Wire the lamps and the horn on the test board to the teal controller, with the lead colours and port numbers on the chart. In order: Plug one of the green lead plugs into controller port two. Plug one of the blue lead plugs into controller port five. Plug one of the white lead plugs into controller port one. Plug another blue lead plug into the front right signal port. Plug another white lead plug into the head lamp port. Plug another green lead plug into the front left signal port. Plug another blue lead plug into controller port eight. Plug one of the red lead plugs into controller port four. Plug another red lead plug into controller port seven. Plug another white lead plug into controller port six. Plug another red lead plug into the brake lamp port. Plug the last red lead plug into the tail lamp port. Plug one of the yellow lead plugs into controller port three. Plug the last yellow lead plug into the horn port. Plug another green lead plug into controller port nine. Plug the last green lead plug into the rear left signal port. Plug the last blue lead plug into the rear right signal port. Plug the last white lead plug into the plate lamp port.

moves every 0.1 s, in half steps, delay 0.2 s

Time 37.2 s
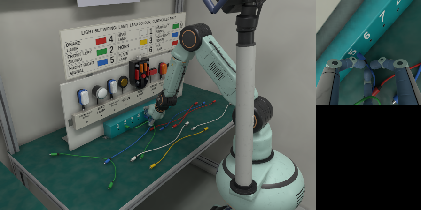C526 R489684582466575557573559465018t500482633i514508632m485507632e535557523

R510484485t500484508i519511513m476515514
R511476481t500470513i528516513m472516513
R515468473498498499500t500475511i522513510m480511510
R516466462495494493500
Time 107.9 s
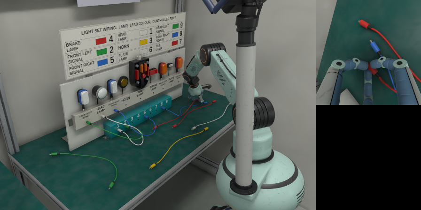C526 R570687656534586539444552435008t500491631i513506633m488506633e562585560

R534510544t500503498i493497496m506497496
R524520533t500501500i498499499m502499499
R515526523t500499500i501501500m499501500
R507516511t500496500i503502500m497502500
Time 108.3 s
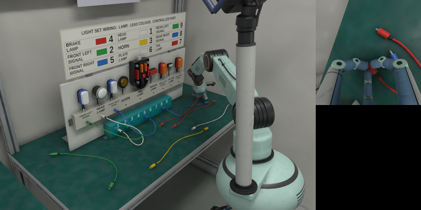C526 R578688666533586539446551434008t500491631i513506633m488506633e568594565

R503504503t500494500i505503500m495503500
Rt500490501i507505500m493505500
R500496500i503503500m496503500
R499486502
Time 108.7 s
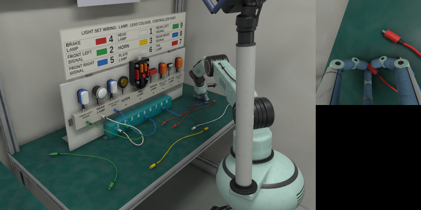C526 R580691670533586540446552434014t500487631i515507633m486507633e569600567

R495480496i499500500
R478476482
R459474468
R448478462
